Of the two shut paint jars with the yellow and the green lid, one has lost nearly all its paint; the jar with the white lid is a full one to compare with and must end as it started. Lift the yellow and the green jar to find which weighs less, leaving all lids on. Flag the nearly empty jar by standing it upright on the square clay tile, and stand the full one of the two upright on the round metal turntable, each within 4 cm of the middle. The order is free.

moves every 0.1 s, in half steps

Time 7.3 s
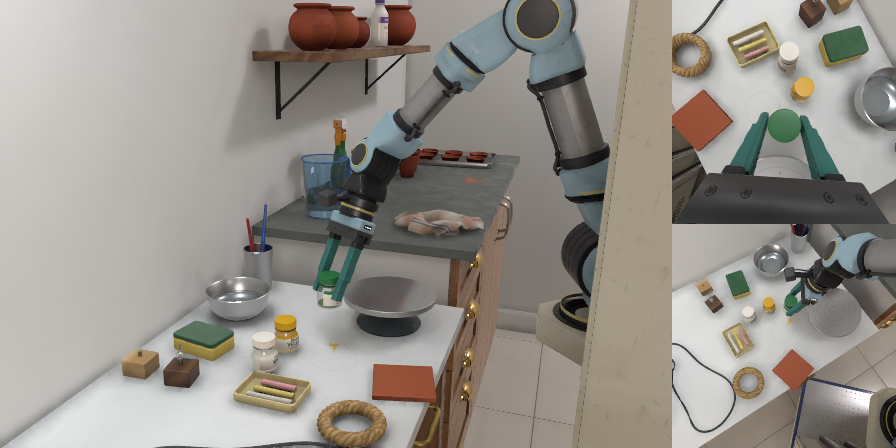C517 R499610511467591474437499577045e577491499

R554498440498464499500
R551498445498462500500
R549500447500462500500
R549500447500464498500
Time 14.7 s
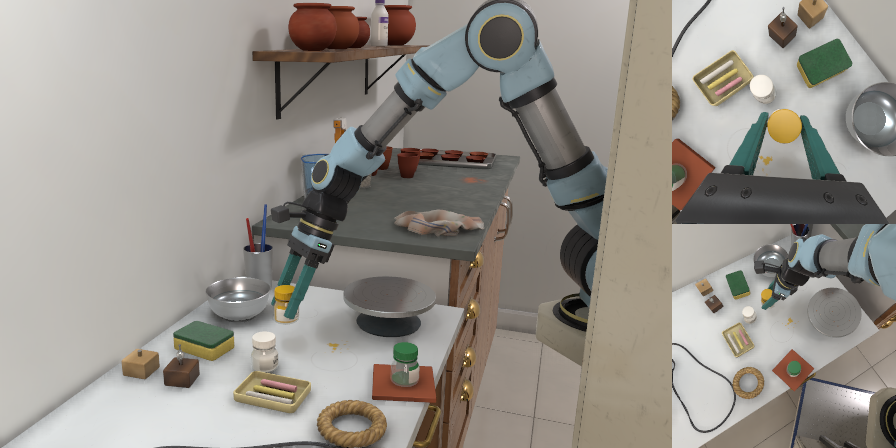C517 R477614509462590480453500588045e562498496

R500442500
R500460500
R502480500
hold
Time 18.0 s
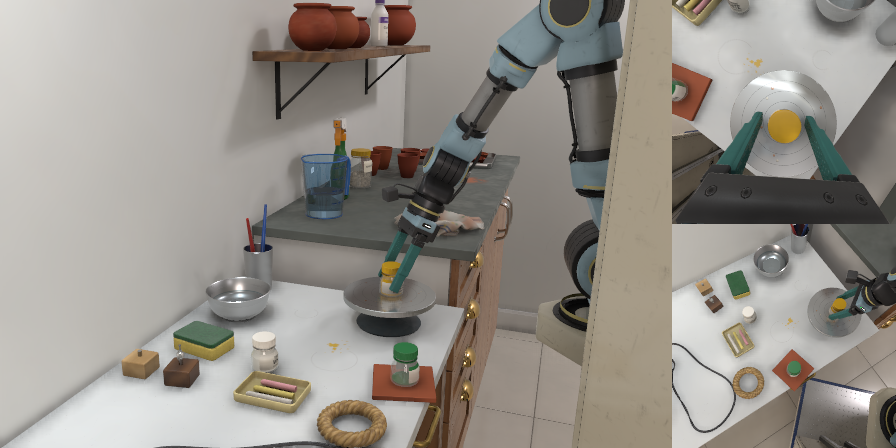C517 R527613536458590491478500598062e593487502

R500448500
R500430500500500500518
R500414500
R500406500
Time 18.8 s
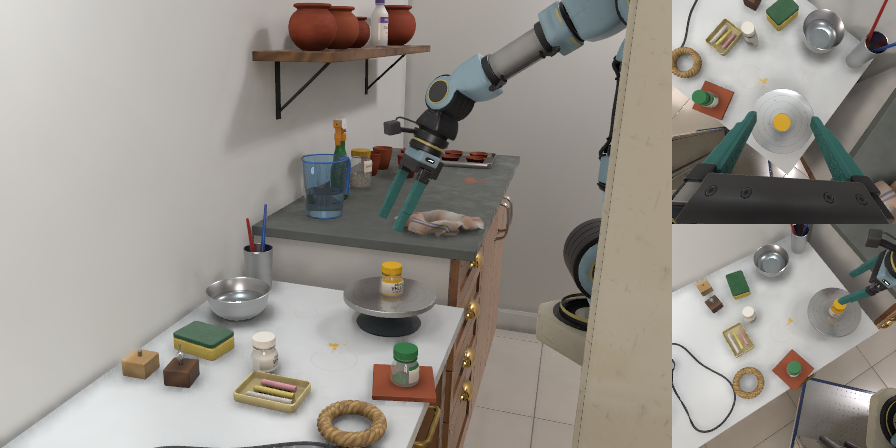C517 R527583536458590491479500598080e619486496

R498482500
R500494500
hold
hold
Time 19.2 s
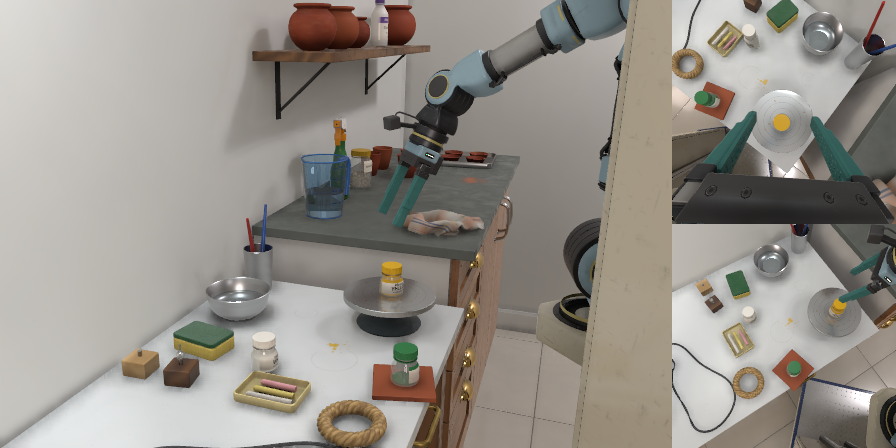C517 R527582536458590491479500598080e620486496

hold
hold
hold
hold
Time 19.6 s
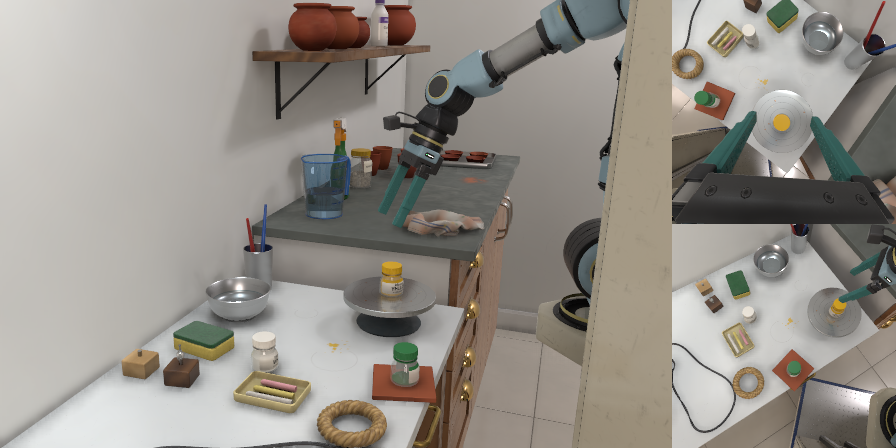C517 R527582536458590491479500598080e619486496

hold
hold
hold
hold
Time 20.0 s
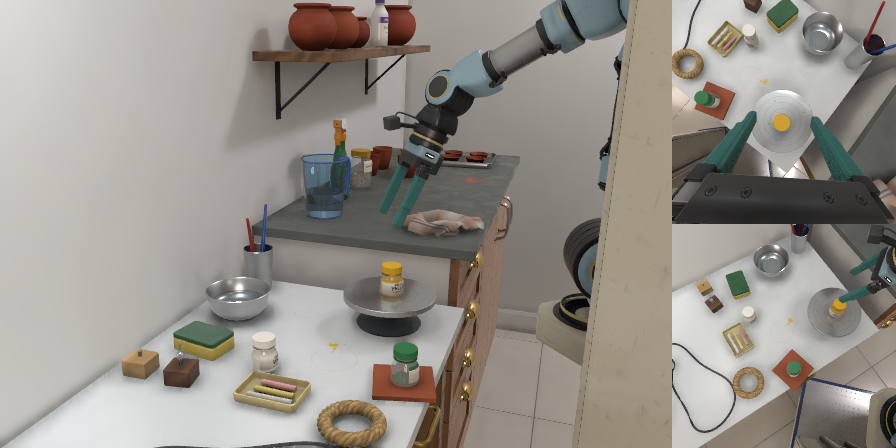C517 R527582536458590491479500598080e619486496

done
